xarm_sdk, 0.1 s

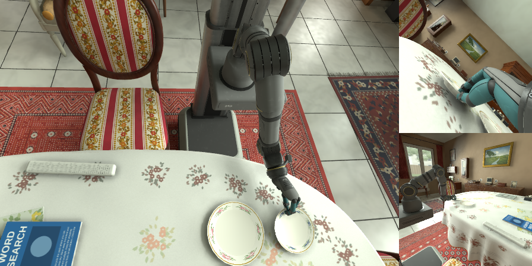R 567 105 33, 65 13 -75, 74 16 66, 0, tips 14 31 104, 18 40 104, 4 40 105. Camera 613 -263 703, -44 13 -89, 7 99 11
arm.set_servo_cartesian([567.1, 104.7, 32.9, 138.8, 0.3, 101.7])
arm.set_gripper_position(0)
arm.move_thumb(13.6, 30.8, 104.0)
arm.move_index(17.6, 39.7, 104.3)
arm.move_middle(4.1, 40.3, 104.5)

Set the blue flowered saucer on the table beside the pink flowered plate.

arm.set_servo_cartesian([563.6, 103.5, 19.3, 139.2, 0.3, 101.7])
arm.move_thumb(17.5, 62.2, 86.8)
arm.move_index(15.1, 21.2, 94.3)
arm.move_middle(4.2, 28.7, 97.3)
